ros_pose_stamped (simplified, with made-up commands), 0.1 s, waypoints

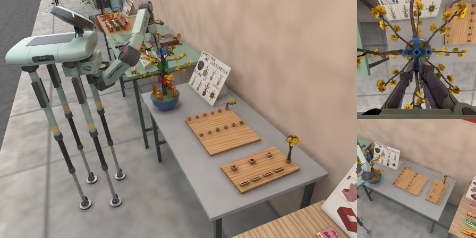R 592 109 459, 14 2 -99, 24 -97 2, 12. Base. Camera 670 -1701 1070, 1 83 -56, 99 -7 -8
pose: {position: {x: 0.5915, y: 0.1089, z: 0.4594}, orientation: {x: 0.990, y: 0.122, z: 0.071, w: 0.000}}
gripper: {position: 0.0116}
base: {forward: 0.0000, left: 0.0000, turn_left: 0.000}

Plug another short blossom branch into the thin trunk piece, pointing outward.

pose: {position: {x: 0.5921, y: 0.1098, z: 0.4581}, orientation: {x: 0.990, y: 0.125, z: 0.071, w: -0.006}}
gripper: {position: 0.0001}
base: {forward: -0.0002, left: 0.0000, turn_left: 0.000}
